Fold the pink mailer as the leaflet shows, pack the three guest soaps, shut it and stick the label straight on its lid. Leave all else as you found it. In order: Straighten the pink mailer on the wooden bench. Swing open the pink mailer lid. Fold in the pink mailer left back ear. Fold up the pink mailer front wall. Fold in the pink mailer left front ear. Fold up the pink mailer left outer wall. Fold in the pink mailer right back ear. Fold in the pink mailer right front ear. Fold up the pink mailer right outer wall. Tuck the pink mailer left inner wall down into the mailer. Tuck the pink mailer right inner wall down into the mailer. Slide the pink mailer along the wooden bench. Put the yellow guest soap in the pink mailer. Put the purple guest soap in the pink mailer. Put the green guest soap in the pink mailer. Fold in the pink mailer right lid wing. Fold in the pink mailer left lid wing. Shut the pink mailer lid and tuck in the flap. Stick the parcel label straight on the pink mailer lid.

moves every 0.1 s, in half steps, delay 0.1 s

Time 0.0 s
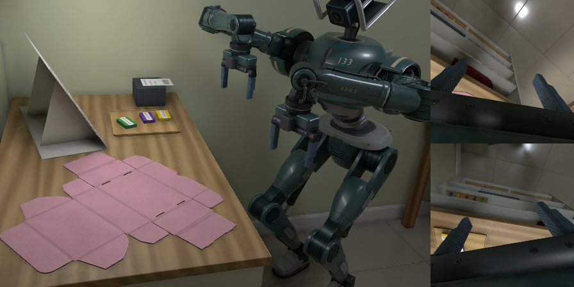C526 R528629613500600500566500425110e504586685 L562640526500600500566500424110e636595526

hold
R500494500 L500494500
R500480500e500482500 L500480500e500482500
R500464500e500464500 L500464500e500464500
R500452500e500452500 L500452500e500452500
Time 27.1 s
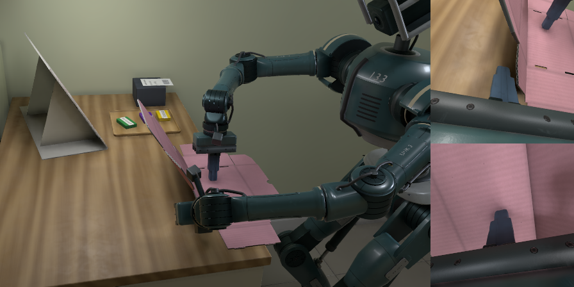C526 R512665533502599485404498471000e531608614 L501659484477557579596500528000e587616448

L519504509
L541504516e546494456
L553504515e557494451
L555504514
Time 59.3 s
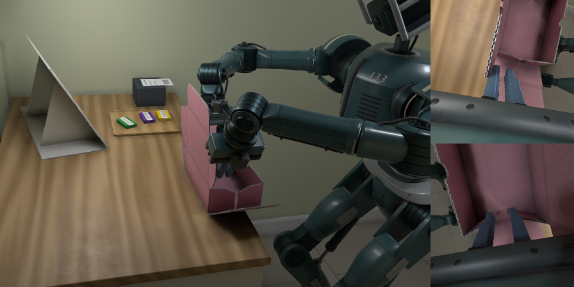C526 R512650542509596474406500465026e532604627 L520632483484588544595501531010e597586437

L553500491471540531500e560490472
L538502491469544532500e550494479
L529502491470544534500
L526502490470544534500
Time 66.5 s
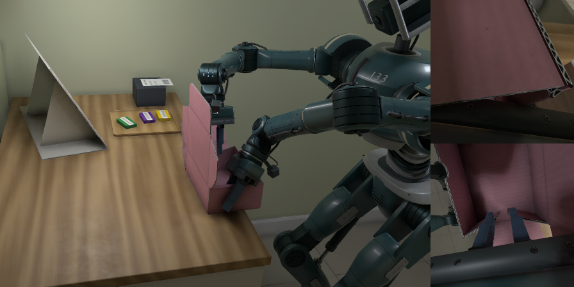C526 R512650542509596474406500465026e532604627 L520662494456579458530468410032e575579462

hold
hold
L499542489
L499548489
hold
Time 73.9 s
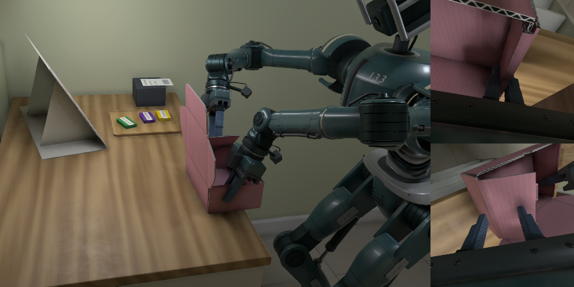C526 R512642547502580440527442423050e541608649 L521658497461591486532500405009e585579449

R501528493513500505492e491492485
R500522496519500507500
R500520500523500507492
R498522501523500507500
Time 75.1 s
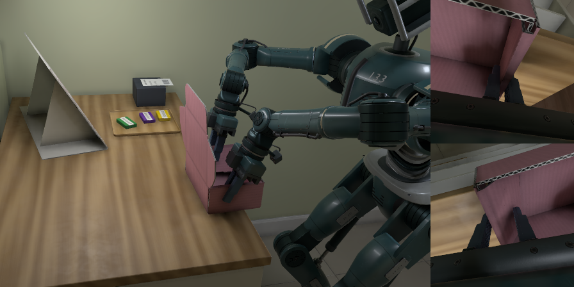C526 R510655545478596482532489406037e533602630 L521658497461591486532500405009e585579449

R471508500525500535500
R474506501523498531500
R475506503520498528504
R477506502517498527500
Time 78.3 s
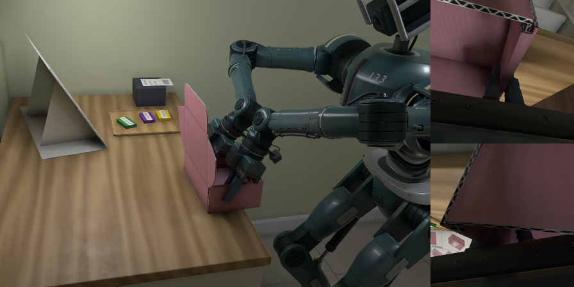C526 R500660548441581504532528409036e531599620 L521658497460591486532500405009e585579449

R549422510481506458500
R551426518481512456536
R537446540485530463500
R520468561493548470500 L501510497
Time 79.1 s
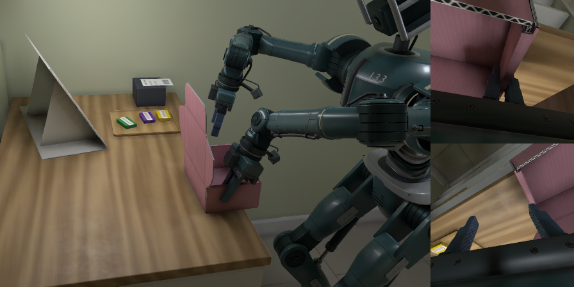C526 R511640565480598500495499400085e536592640 L518658497460591487530500404009e585580450

R486512602503498488500 L477510498
R481518610502474490500
R477520617502464490500
R475520616502462490500
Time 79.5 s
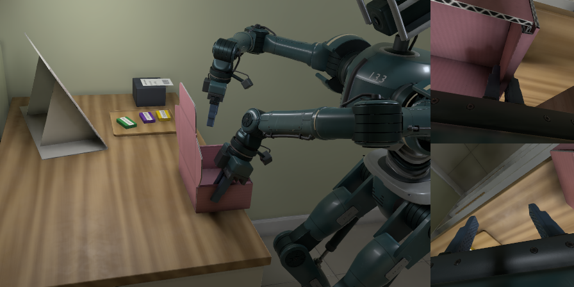C526 R508642586490599501493501400085e544594655 L513658496460591489526500404009e583581451

R476520615502462490500e555500560
R476520615500460491500
R477520608500464491500
R481518593501468493500
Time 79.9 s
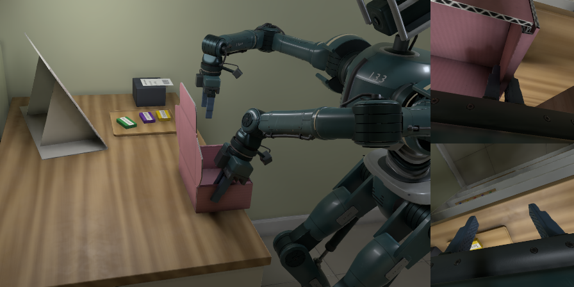C526 R503646611496600500521500402085e555595668 L513658496460591489526500404009e583581451

R489510556503480496500
hold
R498502501
hold
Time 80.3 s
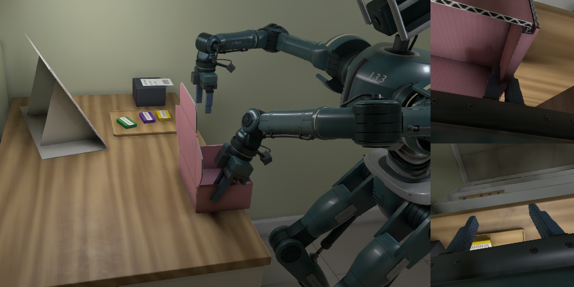C526 R501648624500600500535500406085e560596672 L513658496459591489526500404009e583581451

hold
B506496500
B515488501
B526480501
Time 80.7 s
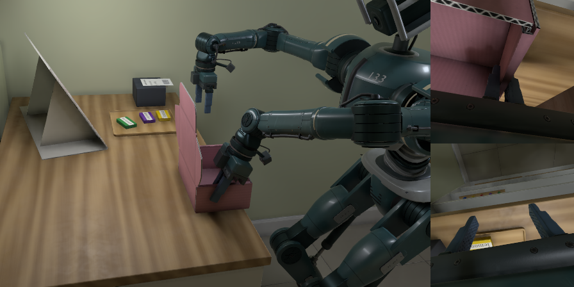C526 R500648624499600500535501406085e559596673 L512658497459591489526500404009e582581451

R496504502499500498500 B534473502
B540469502
B542468502
B540470501
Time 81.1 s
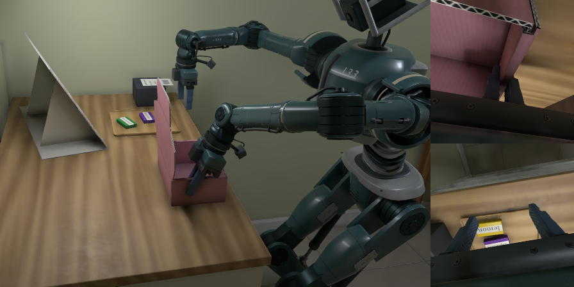C526 R482648631500600500536500407085e543596678 L495658503459591488527500404009e568581457

B534474501
B526480501
B516487501
hold
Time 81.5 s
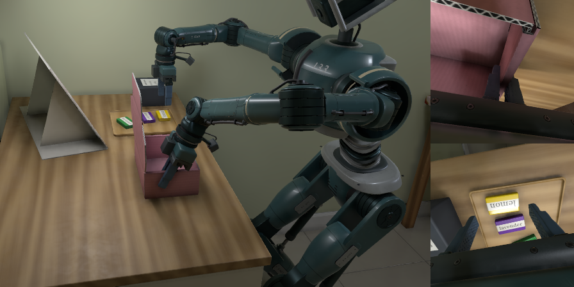C526 R467648636500600500536500407085e525596685 L480658509459591488527500404009e551580463

hold
hold
hold
hold
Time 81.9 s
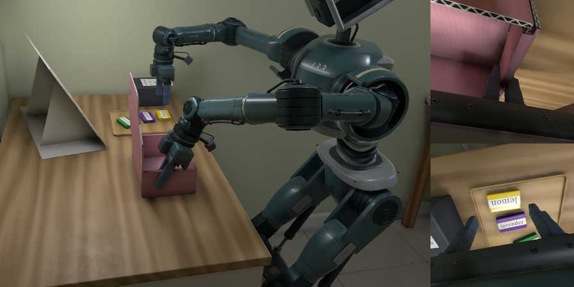C526 R466648637500600500536500407085e523596686 L478658509459591489527500404009e549581464

hold
L500500500
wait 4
R503530496500508500500 L500500500500500500519
R506560493500516500500 L500496500
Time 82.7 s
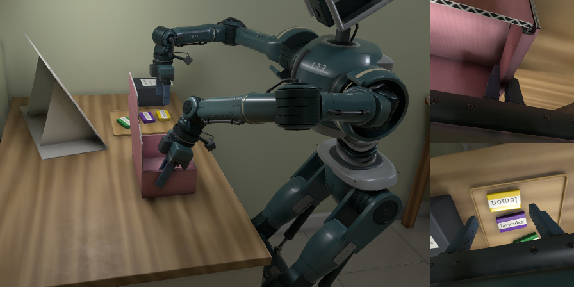C526 R465648637500600500536500407085e523596686 L478658509460591488527500404009e549581464

R504574494500512500500 L507472501
R501564497500506500479 L515444504
R502538499 L520422506503496501500
R500510500 L521414501506490499500
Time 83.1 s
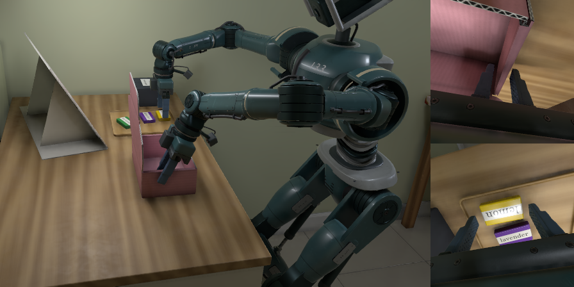C526 R466661635500600500529500404085e523600685 L480652510459591488527500404028e551578464

R499474498 L519406493514474498500
R500448500 L515404484522460496500
R500434500 L510404478529448495500e531466490
R500436500 L506408475533444496500e528468494
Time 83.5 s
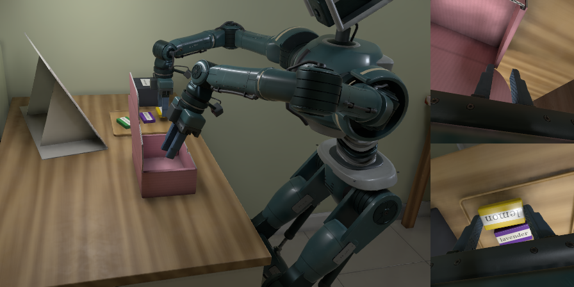C526 R466658635500600500528500404069e523599685 L483633509462592490543508410028e557570461

R500460500 L502414481534444493500
R500484500 L500422485537448489500
L493436490541452483500
L489446494544454481500
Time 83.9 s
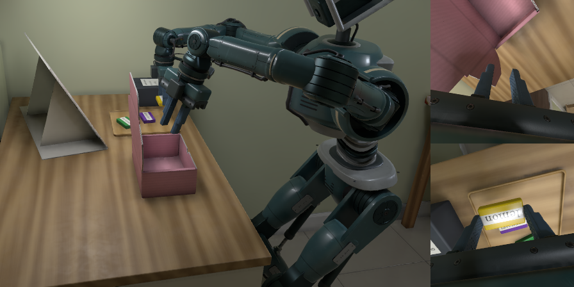C526 R466649636500600500528500404069e523597685 L484614504470595500575524438028e561565460

L486454502545458479500
L485458505547460478500
L485462505547462478500
L484462503548462480500
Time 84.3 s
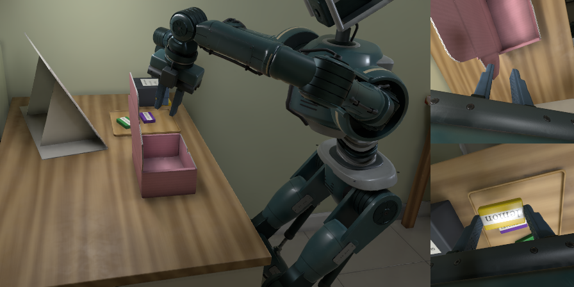C526 R466649635500600500528500404069e523597685 L481604504481595523593525474028e559566461

L483462506550462479500
L480462505550460479500
L469466505549462477500
L459470506545466479500
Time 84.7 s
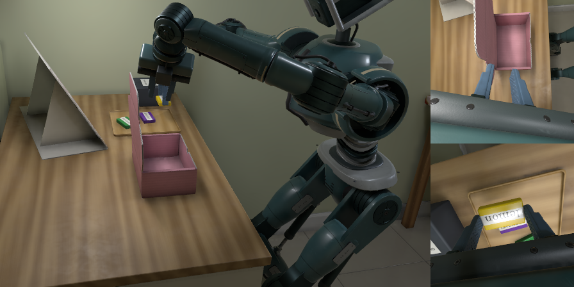C526 R466649635500600500528500404069e523597685 L478597505485587548599515505028e557570461

L444486508534478484500
L439500506522490490500
L459504506
hold
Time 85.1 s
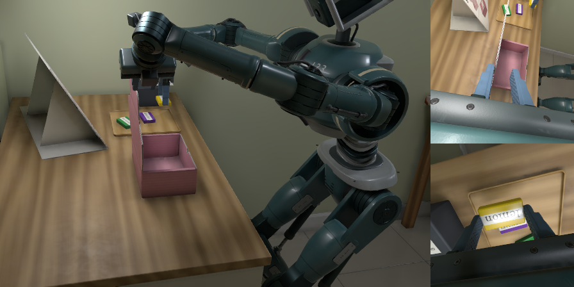C526 R466649635500600500528500404069e523597685 L467592507484571568596495527028e548573468

hold
hold
hold
hold
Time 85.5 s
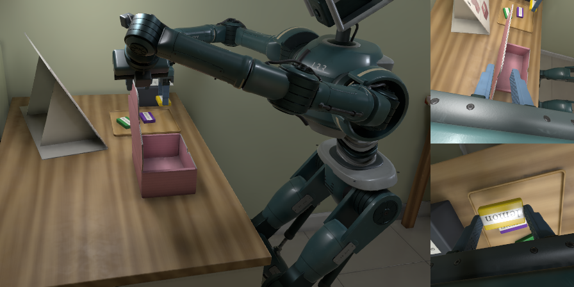C526 R466649635500600500528500404069e523597685 L465592507484571569596495527028e546574470

L501500497
R502500499 L503498496
hold
hold
hold
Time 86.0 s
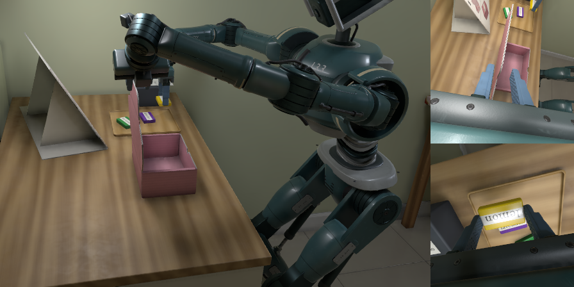C526 R466649635500600500528500404069e523597685 L466592507484571569596495527028e547574470

R503492463500518500500
R507484420500536500500
R510478385500550500500e445490444
R511476371500558500500e440484433
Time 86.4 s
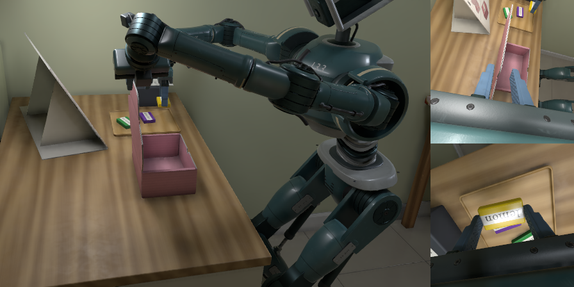C526 R467648630500600500520500402069e519597682 L466592507484571568596495527028e547574470

R512474364500562500500 Le504496500
R512476364500564500500
R515478363498562501500
R518484364498560501500
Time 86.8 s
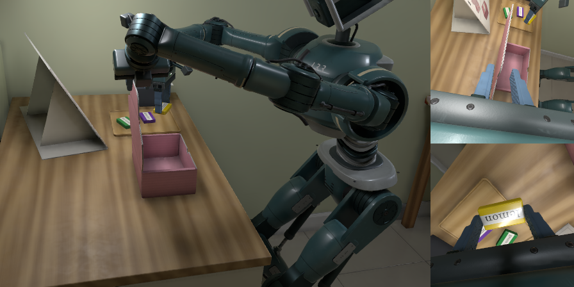C526 R469642600500600501473501404069e506593666 L466592507484571569596495527028e547573470

R522490364498556501500
R527496364500554500500
R531500364500550500500
R531500364498550501500
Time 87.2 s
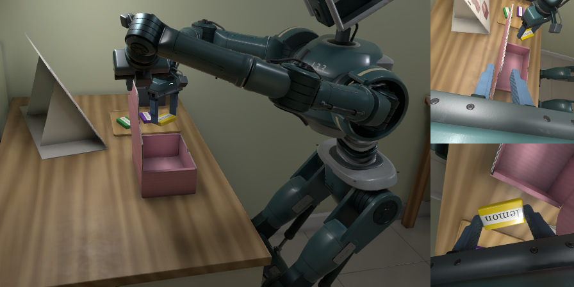C526 R474640571500600501437501422069e497592643 L466592507484571568596495527028e547573470

R531500364498550501500
R531502364498550501500
R530504367498548501500
R527508373498544501500
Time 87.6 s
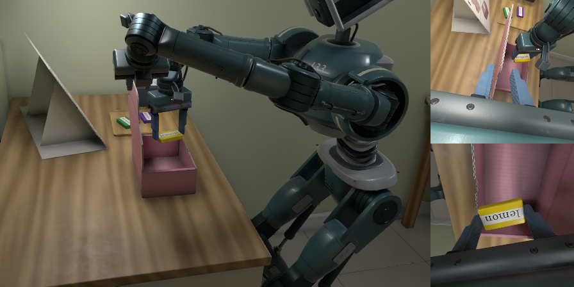C526 R481640542501600501414501449069e496591616 L466592507484571568596495527028e547573470

R509530405498532501500
R492558444499520503500
R484574479
R490574493500502500500
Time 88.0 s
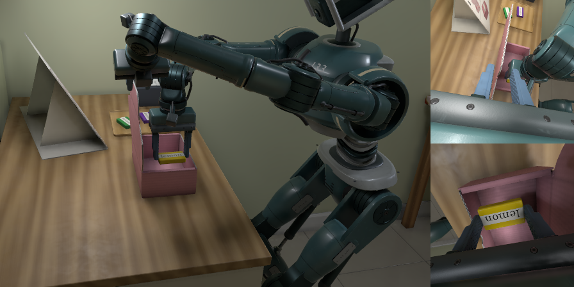C526 R484646522500600500404500471069e501594596 L466592506484571569596495527028e547573470

R496572500
R498564501500500500510
R498540501500500500509
hold
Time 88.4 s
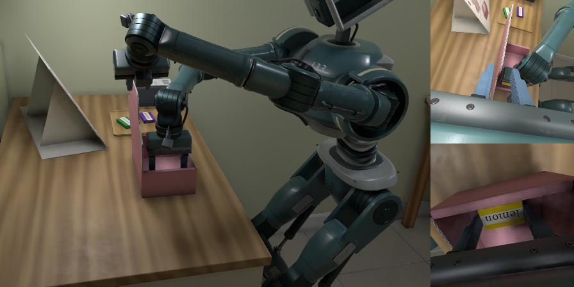C526 R483661521500600501404500472069e502601594 L466592507484571569596495527028e547573470

hold
R500500500
hold
R500494500
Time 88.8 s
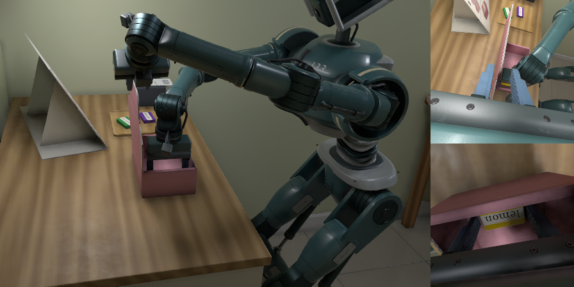C526 R483663521500600500404500472078e502602594 L466592507484571569596495527028e547573470

R500468500
R501438502
R504412509
R509404524500498500507
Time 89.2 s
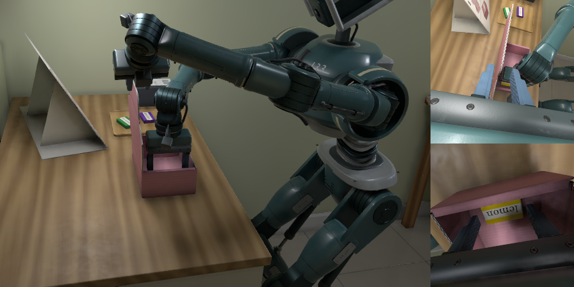C526 R483657521500600500404500472078e501599595 L466592507484571569596495527028e547573470

R504420560500484500500
R497448597500470500500
R482476623500456500500
R472492634500448500500
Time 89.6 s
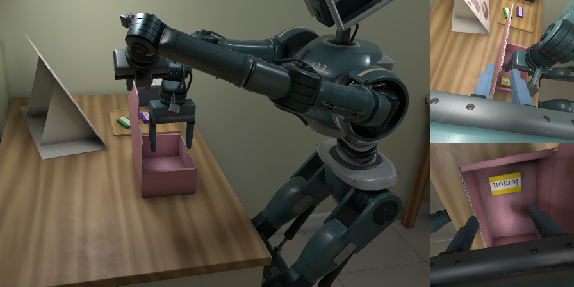C526 R483641533500600500407500462085e497591607 L466592507484571569596495527028e547573470

R467500637502444499500
R467504637501444497500
R468506639501444497500
R465506638502442499500
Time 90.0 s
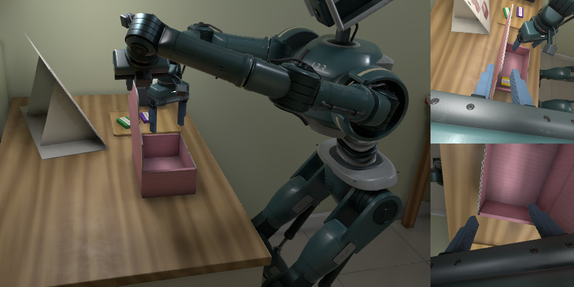C526 R477639561500600500428499430085e496592634 L466592507484571569596495527028e547573470

R462506635502440499500
R459510634502436499500
R455516631500434500500e539508588
R452522628500430500500e544506579
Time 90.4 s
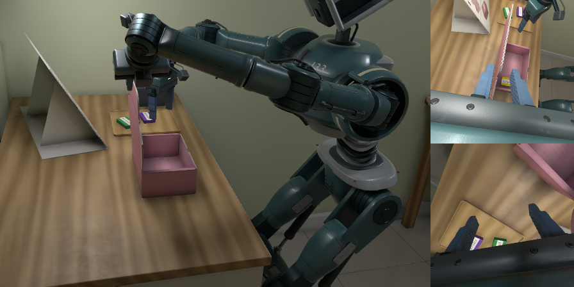C526 R469641589500600500464500407085e502594657 L466592507484571569596495527028e547573470

R449524628500428500500e539508565
R450524625503428501500e536510554
R455520612501436502500
R465520591501446502500
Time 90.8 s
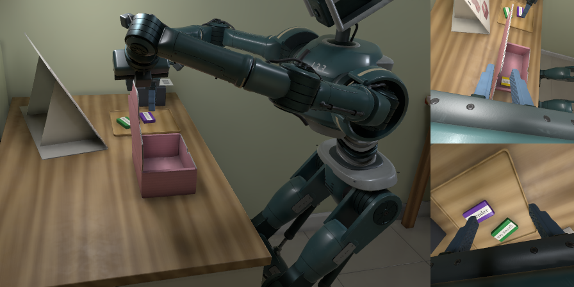C526 R458645616500600499514499401085e510596672 L466592507484571569596495527028e547573470

R479512554502468499500 L500502500
R491504519502488499500
hold
hold
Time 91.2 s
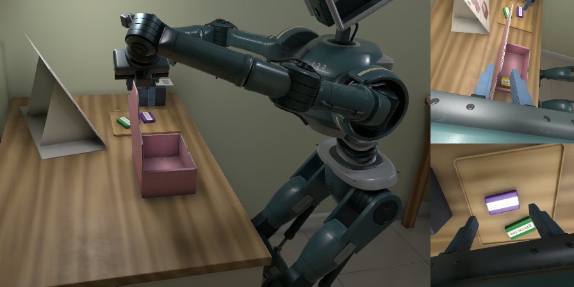C526 R454648629500600500538500408085e513597676 L466592507484571569596495527028e547573470

hold
hold
R499530498
R499560498
R500574500
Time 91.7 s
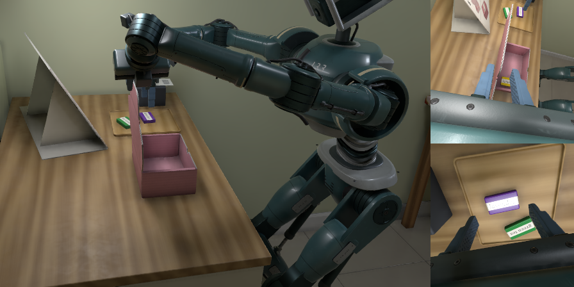C526 R454650629500600500538500408085e513597676 L466592507484571569596495527028e547573470

R500562500
R502538499
R500514500
hold
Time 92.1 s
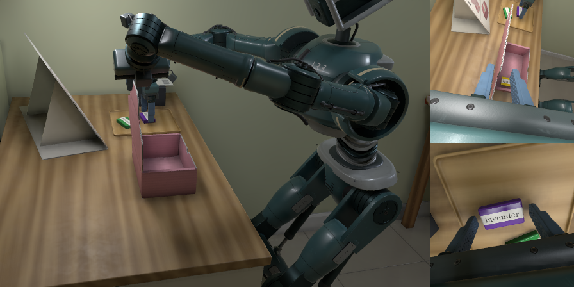C526 R454663629500600500538500408085e513601675 L466592507484571569596495527028e547573470

R500500500500500500479
hold
hold
hold
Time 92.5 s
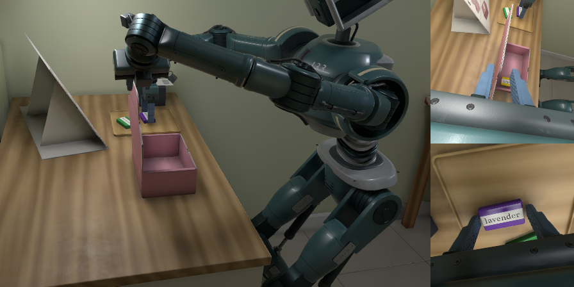C526 R454663629500600500538500408076e513601675 L466592507484571569596495527028e547573470

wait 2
R500496500
R500472500
R500446500
R500434500
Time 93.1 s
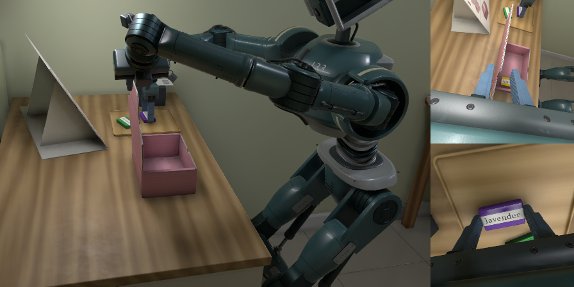C526 R454661629500600500538500408069e513601675 L466592507484571569596495527028e547573470

R501438502
R501460502
R500484500
hold
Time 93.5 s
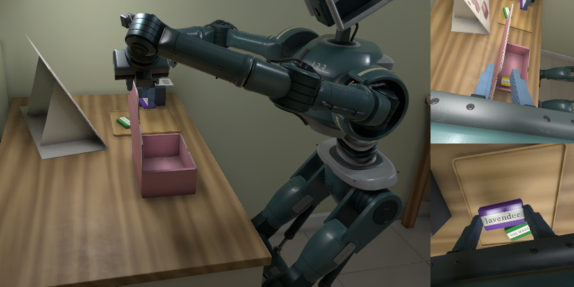C526 R454649629500600500538500408069e513597676 L466592507484571569596495527028e547573470

hold
R513494465500518500500
R529486429500540500500e484490481 Le500502500
R540478397500556500500e472488464
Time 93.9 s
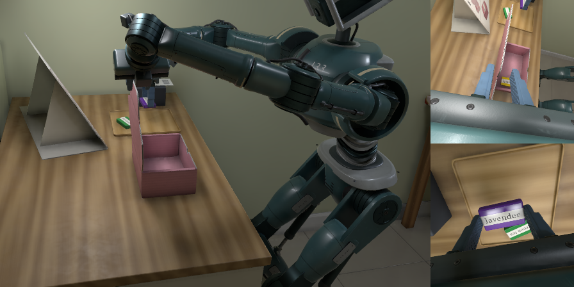C526 R455648627500600500534500406069e513597675 L466592507484571568596495527028e547573470

R545474384500564500500e467488454
R548474376500570500500e461490441
R548476376500572500500e462484434
R546480372498570501500
